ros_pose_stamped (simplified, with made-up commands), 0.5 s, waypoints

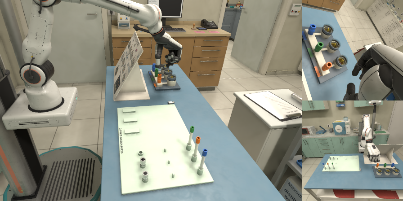R 682 8 150, 1 -15 -99, 83 55 -8, 11, tips 24 42 154, 25 88 155, 9 62 103, -14 57 92, -30 56 83. Base. Camera 440 -939 541, 15 84 -52, 99 -16 4
pose: {position: {x: 0.6824, y: 0.0079, z: 0.1496}, orientation: {x: 0.472, y: 0.879, z: -0.063, w: 0.037}}
gripper: {position: 0.0115}
thumb: {thumb_x: 0.0245, thumb_y: 0.0421, thumb_z: 0.1537}
index: {index_x: 0.0254, index_y: 0.0880, index_z: 0.1550}
middle: {middle_x: 0.0088, middle_y: 0.0617, middle_z: 0.1029}
ring: {ring_x: -0.0139, ring_y: 0.0574, ring_z: 0.0918}
little: {little_x: -0.0303, little_y: 0.0561, little_z: 0.0831}
base: {forward: 0.0000, left: 0.0000, turn_left: 0.000}

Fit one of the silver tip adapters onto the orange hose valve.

pose: {position: {x: 0.6903, y: -0.0668, z: 0.0873}, orientation: {x: 0.198, y: 0.978, z: -0.067, w: 0.014}}
gripper: {position: 0.0129}
thumb: {thumb_x: 0.0244, thumb_y: 0.0427, thumb_z: 0.1542}
index: {index_x: 0.0244, index_y: 0.0910, index_z: 0.1569}
middle: {middle_x: 0.0088, middle_y: 0.0617, middle_z: 0.1059}
ring: {ring_x: -0.0139, ring_y: 0.0574, ring_z: 0.0938}
little: {little_x: -0.0303, little_y: 0.0551, little_z: 0.0851}
base: {forward: 0.0000, left: -0.0001, turn_left: 0.000}
